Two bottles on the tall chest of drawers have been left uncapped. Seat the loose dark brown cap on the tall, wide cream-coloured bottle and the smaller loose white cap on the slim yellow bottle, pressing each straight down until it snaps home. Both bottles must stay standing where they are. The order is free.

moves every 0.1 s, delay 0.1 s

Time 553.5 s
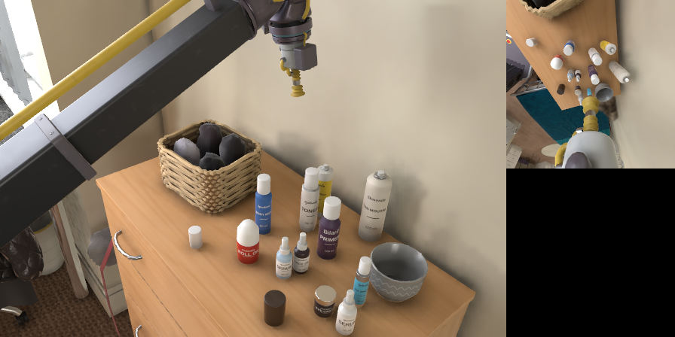C534 R523587438515599495579491560040e497549427

hold
R495502500502500498500
R487506499506500494500
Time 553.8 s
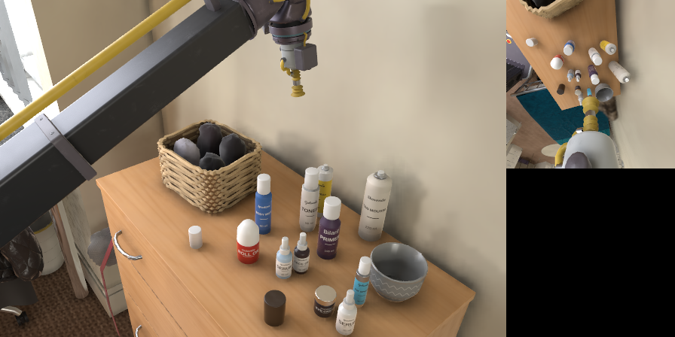C534 R523587438515599495579490560040e497549427

R479510498510500490500
R472514497513499488500
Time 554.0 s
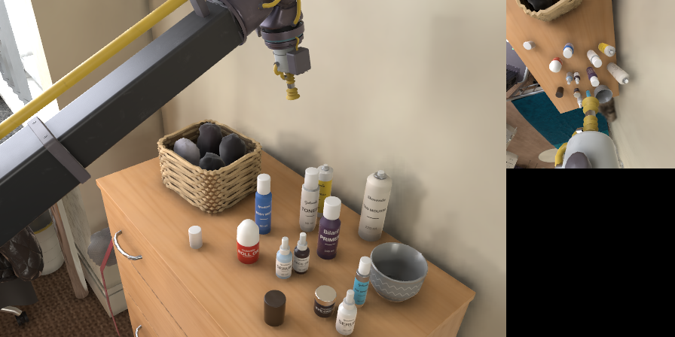C534 R519589438521598501579483559040e493551425

R469517497515499488500
R467520496515499487500
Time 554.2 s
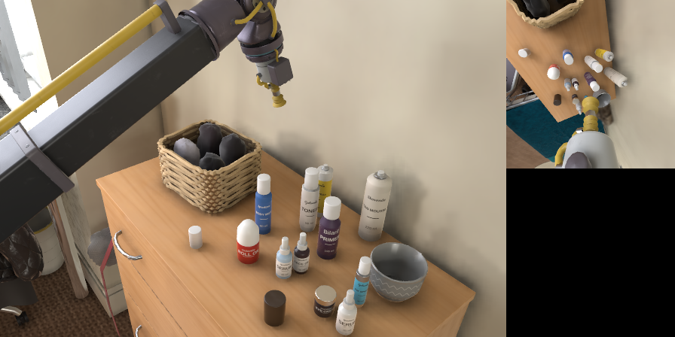C534 R513592437530595511576470557040e484555420

R467523496516499487500
R467525497516499488500
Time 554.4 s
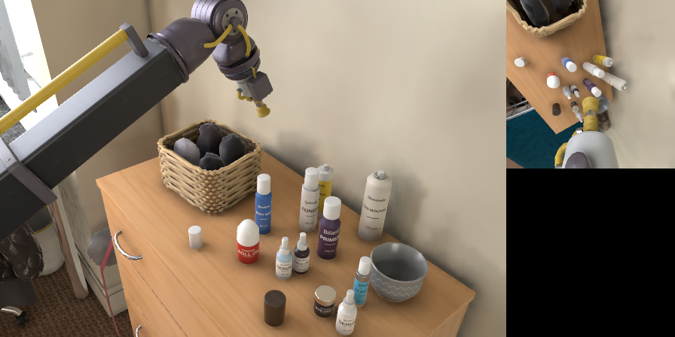C534 R506596436538590521572456554040e473561413

R469526497515499490500
R469528497513499492500
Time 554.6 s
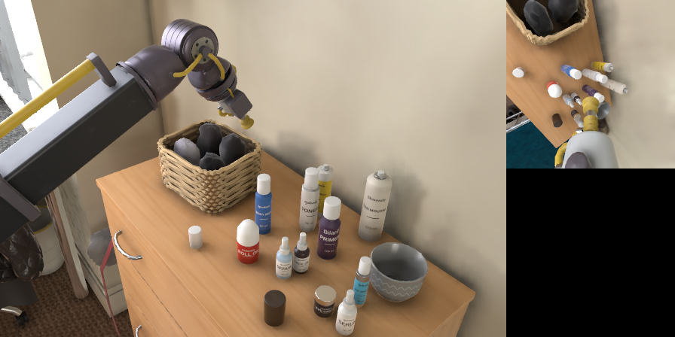C534 R499602436545583532568444548040e462569407

R471529497509500497500
R473530498503500503500
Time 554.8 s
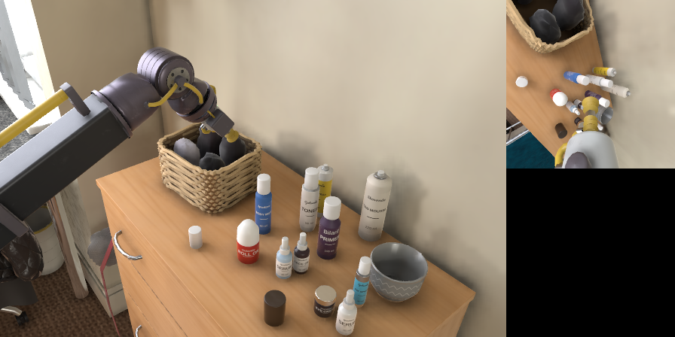C534 R492608435549578539564437543040e453578402

R474532498497500508500
R476533498493500513500
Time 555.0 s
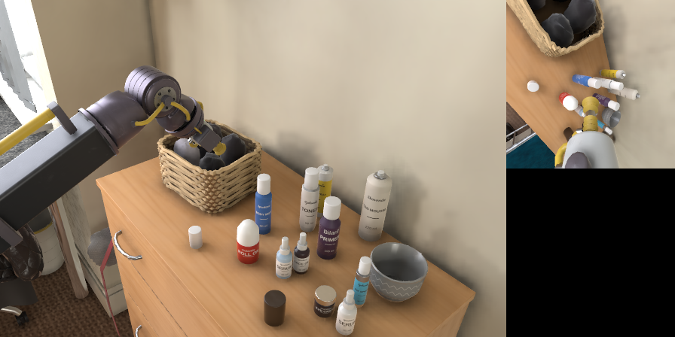C534 R487615435547579540567439543040e447584400

R478534498490500515500
R481537498488501516500
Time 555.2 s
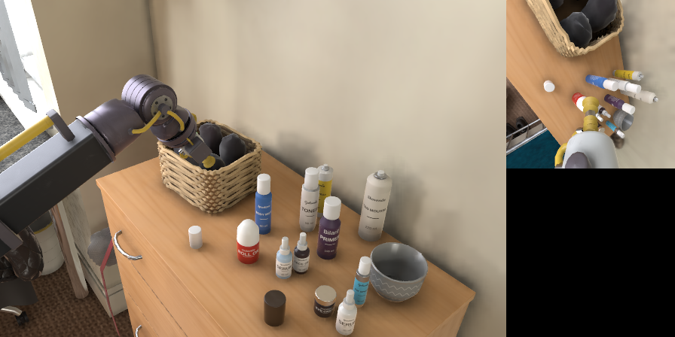C534 R482622434538585535572449546040e445588401

R484537498487501515500
R486539499486501515500
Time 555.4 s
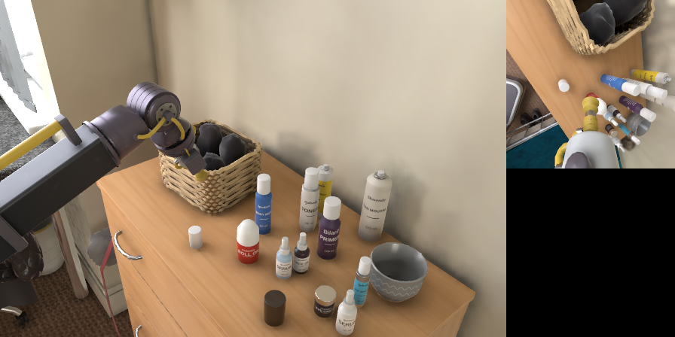C534 R478630434529592527578461549040e446592404

R490536500486501515500
R494532500487501515500
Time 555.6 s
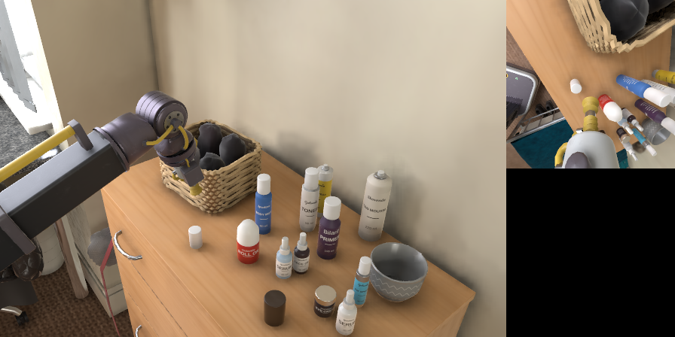C534 R475638434519597517582475552040e448596408

R497525499488500513500
R499517499490500510500
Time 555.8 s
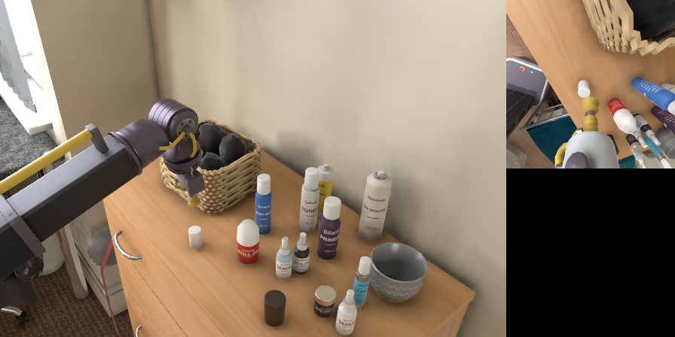C534 R474645434508599508584489553040e451601412

R500510500494500507500
hold
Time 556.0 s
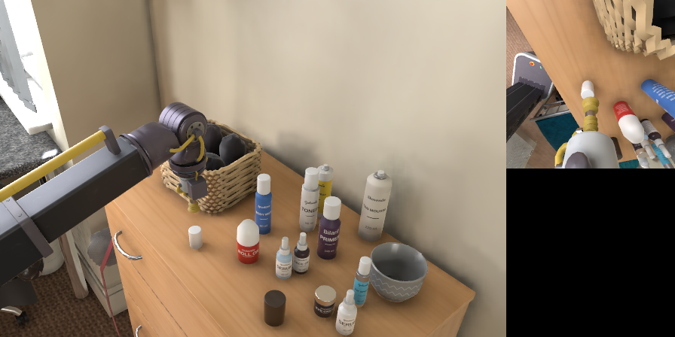C534 R474648434502600501584498554040e455604416

hold
hold
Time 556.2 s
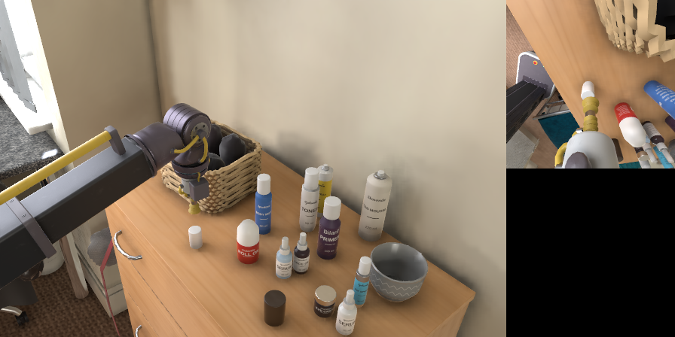C534 R474648434500600500584500554040e456605417

R500501499
R500506496
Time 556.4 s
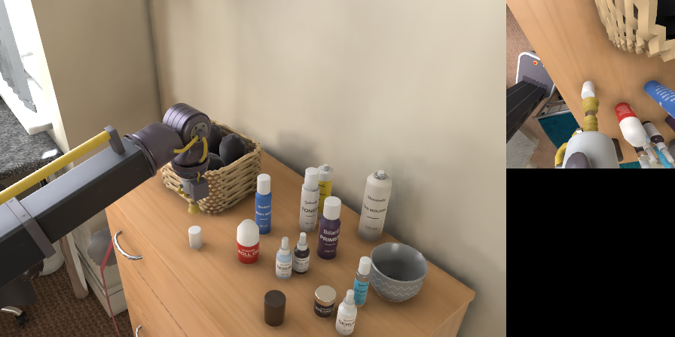C534 R474648434500600500584500554040e456605417

R500512493
R500516492
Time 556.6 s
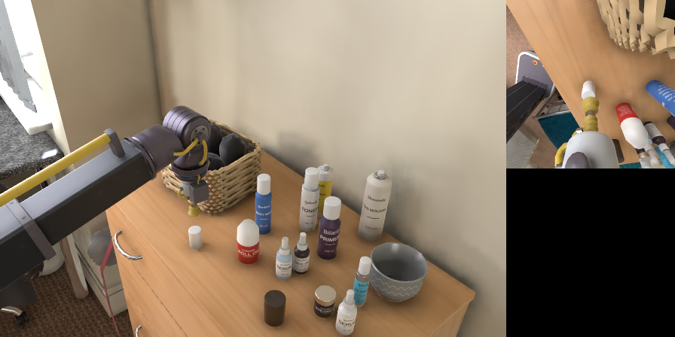C534 R474650432500600500584500554040e456606416

R500518493
R499515495
